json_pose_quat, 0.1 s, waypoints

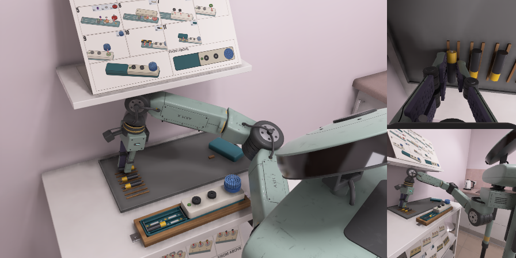R 774 -26 899, 20 12 -97, -92 36 -14, 13. Base. Camera 38 475 1611, 56 -62 -55, -73 -68 1
{"arm": {"position": [0.774, -0.026, 0.899], "rotation": [0.115, -0.566, 0.816, -0.007], "gripper": 0.013}, "base": [0.000, 0.000, 0.000]}

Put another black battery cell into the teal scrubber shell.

{"arm": {"position": [0.734, -0.029, 0.922], "rotation": [0.254, -0.563, 0.787, 0.006], "gripper": 0.009}}
